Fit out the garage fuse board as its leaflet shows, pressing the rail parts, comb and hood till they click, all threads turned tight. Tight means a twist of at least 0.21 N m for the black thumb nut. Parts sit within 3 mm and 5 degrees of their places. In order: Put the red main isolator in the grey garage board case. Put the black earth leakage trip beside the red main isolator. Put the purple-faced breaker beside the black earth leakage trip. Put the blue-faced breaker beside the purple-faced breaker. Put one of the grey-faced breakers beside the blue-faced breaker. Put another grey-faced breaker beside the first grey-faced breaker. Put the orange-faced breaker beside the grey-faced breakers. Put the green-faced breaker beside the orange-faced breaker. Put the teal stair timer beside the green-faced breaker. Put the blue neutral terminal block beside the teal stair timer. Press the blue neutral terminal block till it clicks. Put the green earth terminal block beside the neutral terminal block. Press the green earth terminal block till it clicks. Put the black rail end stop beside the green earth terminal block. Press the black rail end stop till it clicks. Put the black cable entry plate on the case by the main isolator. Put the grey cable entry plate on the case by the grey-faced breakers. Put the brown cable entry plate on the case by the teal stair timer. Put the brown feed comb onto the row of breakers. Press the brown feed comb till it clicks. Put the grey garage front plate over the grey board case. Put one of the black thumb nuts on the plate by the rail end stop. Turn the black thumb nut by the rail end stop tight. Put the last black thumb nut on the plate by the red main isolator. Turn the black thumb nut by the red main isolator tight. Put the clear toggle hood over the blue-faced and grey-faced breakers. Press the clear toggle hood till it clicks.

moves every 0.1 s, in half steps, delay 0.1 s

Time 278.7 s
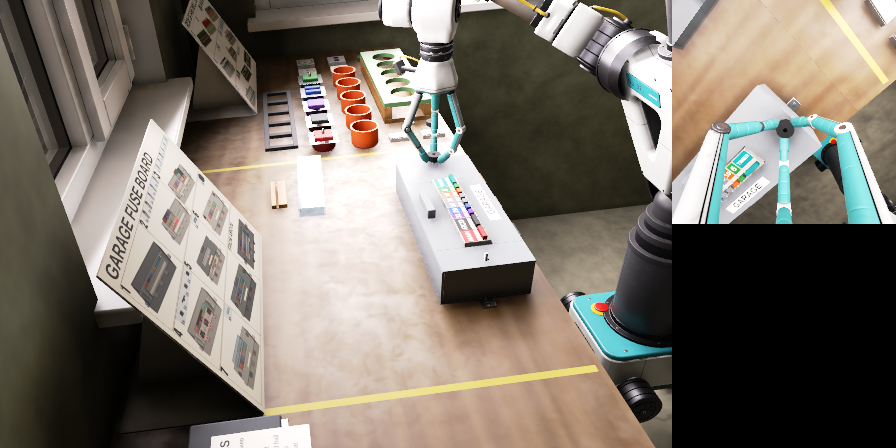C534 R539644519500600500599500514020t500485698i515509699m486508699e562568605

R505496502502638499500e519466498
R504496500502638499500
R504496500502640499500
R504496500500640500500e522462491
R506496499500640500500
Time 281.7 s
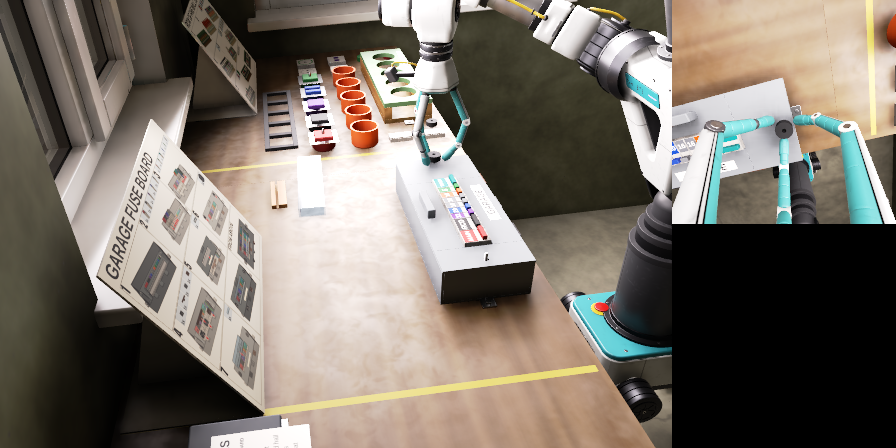C534 R539644519500600500543500590034t500476699i520511699m480512699e559575605

R504498498500360500500
R504498498500362500500
R504498498500362500500e491528504
R504498498500362500500
R504496498500362500500
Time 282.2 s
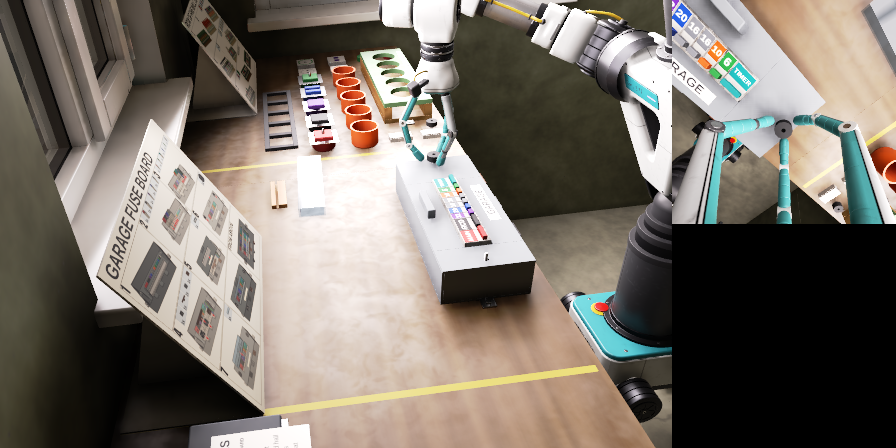C534 R539644519500600500441500581034t500476699i520511699m480512699e556581605

R504498498500362500500e492530506
R502498499500360500500
R504498500500360500500
R504498498500360500500e494522501
R502498499500362500500
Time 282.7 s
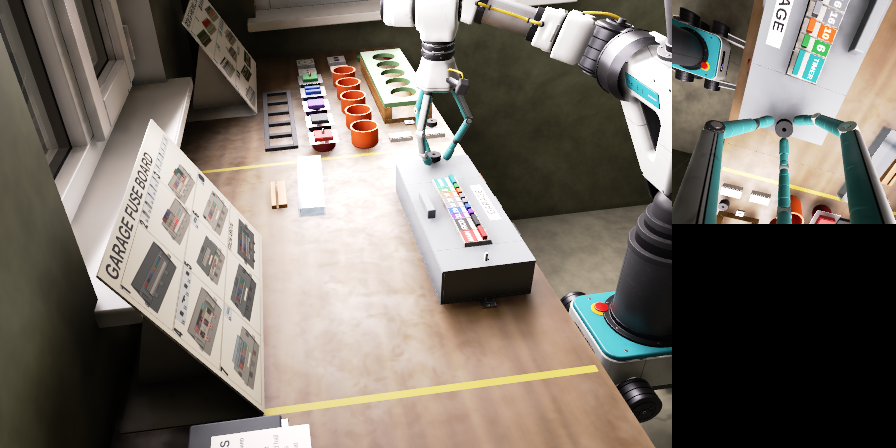C534 R539644519500600500401500487034t500476699i520511699m480512699e554586605

R502496499500362500500
R502498499500370500500
R502500499500408500500
hold
hold
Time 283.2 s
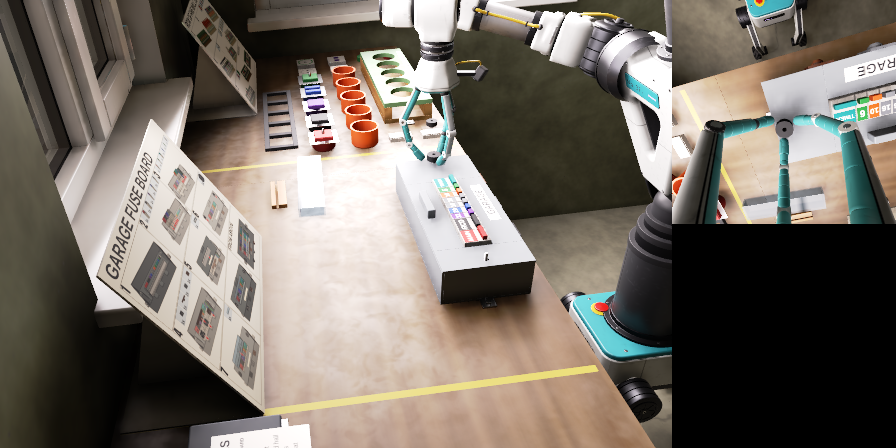C534 R539644519500600499440500420034t500476699i520511699m480512699e553590605

hold
hold
R502498499500504500500t500503500i497499500m502499500
R504496498500510500500t500505500i496498500m504498500
R503496496500522500500t500505500i496498500e504490505
R503498496501538502500t500505500i496498500m503498500
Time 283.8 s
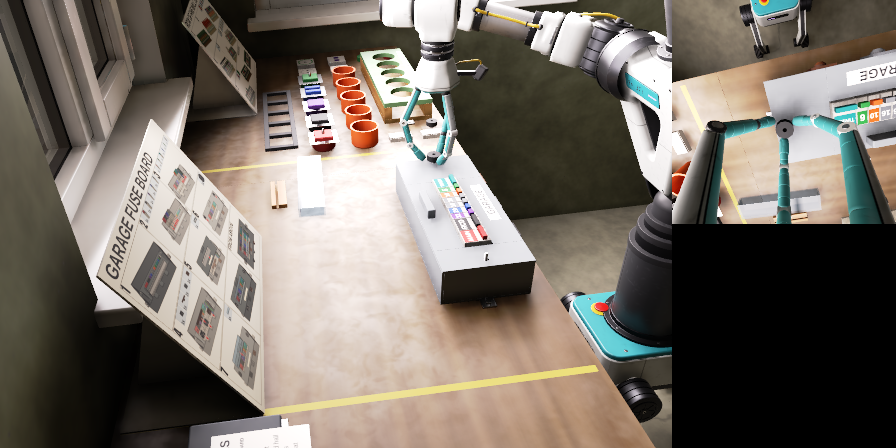C534 R539644520500600499441500420029t500479699i518510699m482511699e553591605

R503498496501574502500t500501500i499499500m500499500
R502498499500608500500t500507498i491495497m509494497
R501498497500630500500t500515494i480489492m520488492
R501498497500636500500t500519493i475488490m523487491e508482507
R501498497500638500500i475490490m521487491
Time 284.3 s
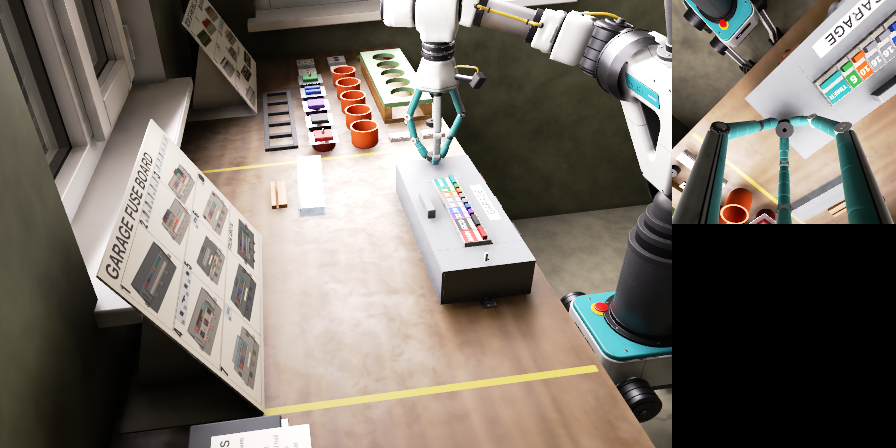C534 R539644519500600500405500468022t500483699i516507699m485509699e554587605

R501496497500640500500t500519493i472490488m524484489
R499496498500640500500t500522491i469488486m527482487e508480503
R499496498501640502500t500519493i472490489m524483489
R499496498501640502500t500522492i470489487m527482487e512474506
R500496500500640500500t500524491i466487485m531480485
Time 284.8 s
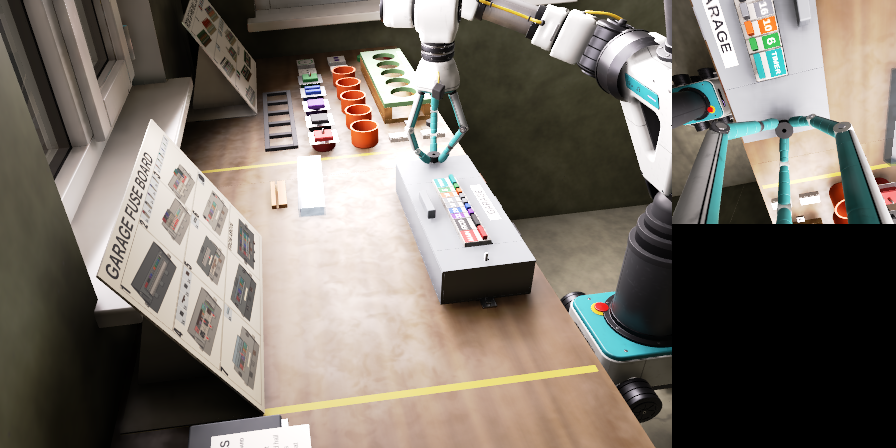C534 R539644519500600500426500568020t500484698i515506699m485509699e556582605

R500496500500638500500
R500496500500638500500e512478506
R500496500501640502500i467487485
R502496499501640502500t500521492i470489487m528482487
R503496501500640500500t500524491i467488485m532480484e512474503
